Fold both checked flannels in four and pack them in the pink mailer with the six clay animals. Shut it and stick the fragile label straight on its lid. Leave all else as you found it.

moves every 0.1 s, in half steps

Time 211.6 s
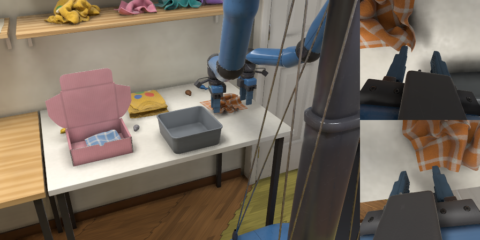C528 R579690642500600500464500593046e625605581 L540690623500600500511499401046e545607547

R497538501 L500538500500506500500
R498532499 L501530498
R500522500 L501522498500500500497
R501512498 L500512500
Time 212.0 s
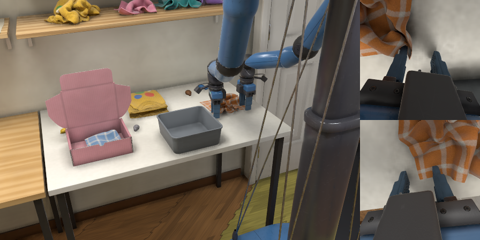C528 R579697642500600500464500593046e623604584 L541696623500600499509499400046e545605550

hold
R500498500
hold
hold
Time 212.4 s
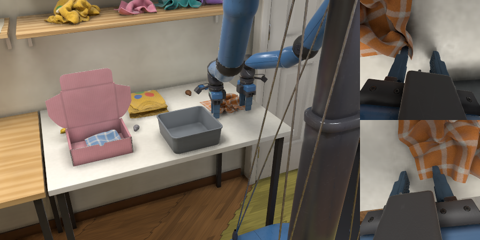C528 R579697642500600500464500593046e622603584 L540696623500600500509499400043e545605550

R500500500500502500500
hold
hold
hold
R500500500 L501502498
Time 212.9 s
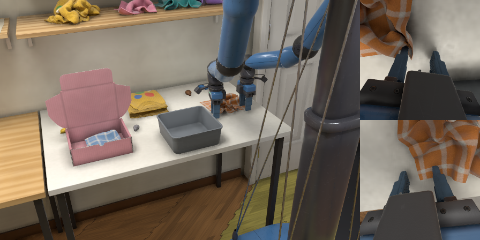C528 R579697642500600500465500594046e622603584 L540696623500600499509499400043e545605550

R500504500 L501504498
L500504500
R500502500
R500502500 L500502500
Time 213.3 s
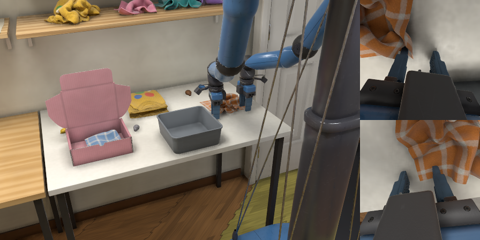C528 R579698642500600500465500594046e622603584 L541697623500600499509499400043e545605551

R500504500500500500494 L500504500500500500497
hold
R501504498500500500490 L501502503500500500493
L500502504
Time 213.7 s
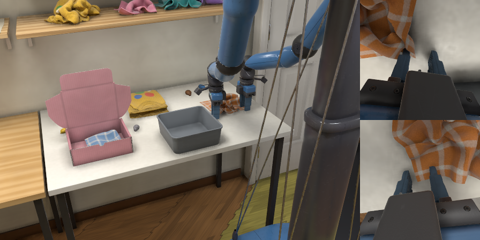C528 R579698642500600501465499594036e622603585 L541698623500600500509500400036e545605551

R501504498500500500496 L500502504500500500496
L500504504
R502506497498500499496 L500504504500500500496
hold
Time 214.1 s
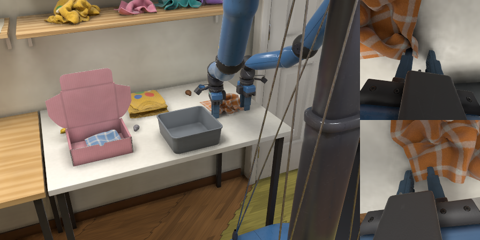C528 R579698642500600501465499594028e622603585 L541698624500600500509500400028e545604553

R501506498498500499496 L501506503500500500496
L500506504
R501506498498500499496 L500506504498500499496
hold
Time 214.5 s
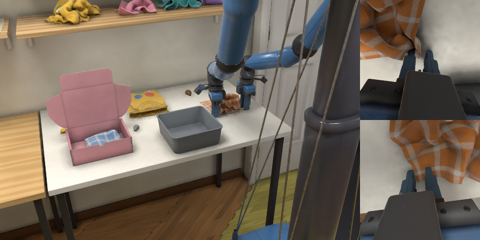C528 R579698642500600501465499594021e622603585 L541698625501600500509500400020e545603554

R501506498498498499495 L499506502499500502497
L498506503
R501506498500500500495 L498506503498500499496
L500506504
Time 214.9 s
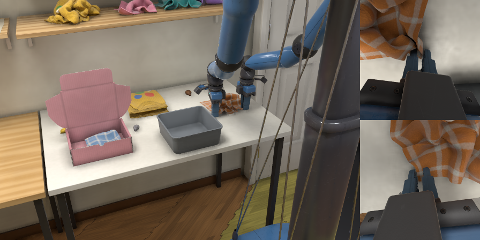C528 R579698642500600501464499593014e622603585 L540698626501600500509500400012e545603555

R503508499498500499495 L500506504499500502497
hold
R503508499498500499497 L499506502498500499497
L498506503
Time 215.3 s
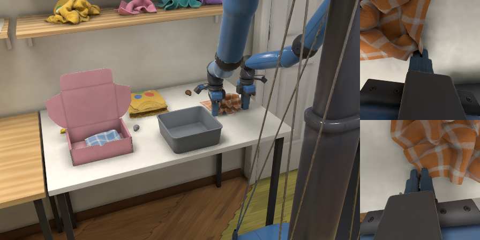C528 R579698642500600501464499593008e622603585 L540698627501600500509500400002e545602556

R502508501 L500506504
L500506504
L500506504
R503506499
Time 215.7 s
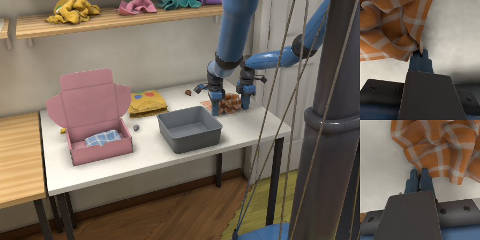C528 R579697642500600501464499593008e622603585 L540698627501600500509500400002e545601557

hold
L499506502
hold
R503508499
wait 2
R502498501500500500496
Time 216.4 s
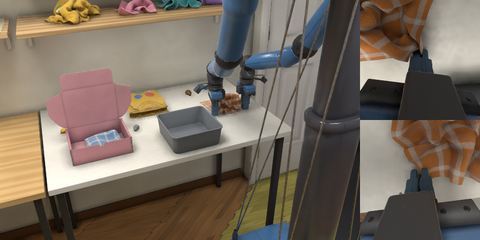C528 R579697642500600501464499593007e622603585 L540698628501600500509500400002e544601558

R502494501498500499514
R501494503
R496494507498500499538
R496496511
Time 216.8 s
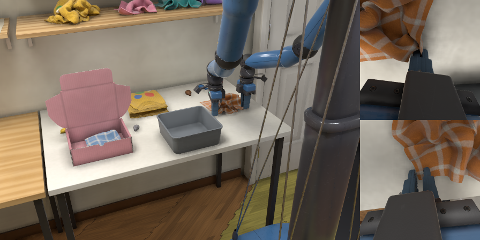C528 R579696642500600500464500593022e622603585 L540698628501600500509500400002e544601558

R495498513500500500528
R496502511
R497504510
R498506508
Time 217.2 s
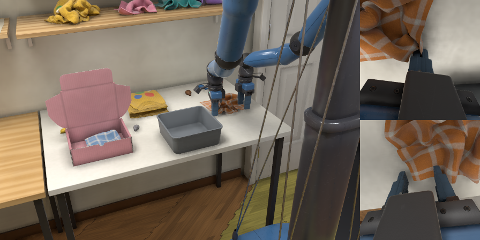C528 R578696645500600500464500593050e620601588 L540698628501600500509500400002e545601558

R500508504
R498504503
hold
hold
